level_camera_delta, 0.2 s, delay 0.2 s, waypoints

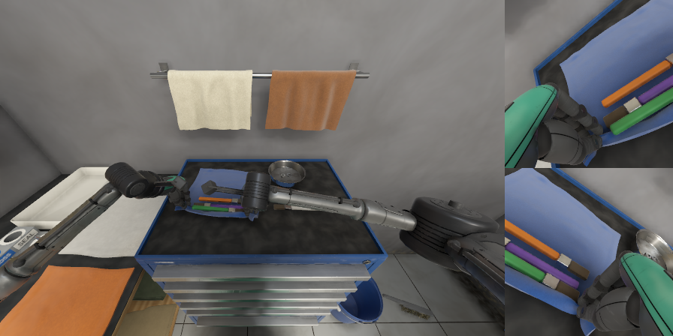R -16 430 339, -9 100 1, 8 0 100, 0, tips 14 39 126, 19 50 125, 4 50 125, -12 47 122, -28 49 110. L -223 430 365, 8 100 -1, -10 0 -100, 0, tips 17 -40 125, 24 -53 126, 5 -51 125, -12 -46 122, -27 -49 109. Base. Head 0 36. Camera 579, 0 61 79, 100 0 0

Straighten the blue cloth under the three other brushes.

R500495510501500500500t503526489i501486495m501495498r500501500l500501500 L501495510501500499501t500477490i496514494m500505498r500499500l500500500 B499500500 E499500
